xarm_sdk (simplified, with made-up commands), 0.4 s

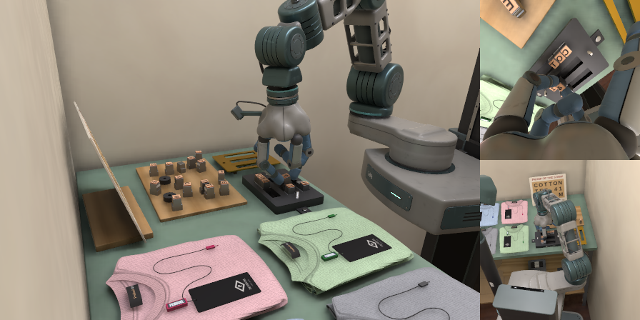R 423 61 51, -13 -4 -99, -96 -23 13, 13, tips 0 -16 157, 126 0 136, 0 16 156, 23 0 98. Base. Camera 650 702 353, -18 -91 -37, -98 19 2
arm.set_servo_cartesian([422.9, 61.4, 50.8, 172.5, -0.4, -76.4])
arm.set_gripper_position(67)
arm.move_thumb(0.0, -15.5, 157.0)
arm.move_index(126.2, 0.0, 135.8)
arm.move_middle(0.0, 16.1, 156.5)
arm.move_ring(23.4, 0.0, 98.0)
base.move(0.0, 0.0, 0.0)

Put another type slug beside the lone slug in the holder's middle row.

arm.set_servo_cartesian([425.6, 62.0, 48.7, 172.5, -0.4, -76.4])
arm.set_gripper_position(0)
arm.move_thumb(0.0, -13.3, 155.6)
arm.move_index(126.3, 0.0, 135.7)
arm.move_middle(0.0, 12.3, 154.8)
arm.move_ring(23.3, 0.0, 97.9)
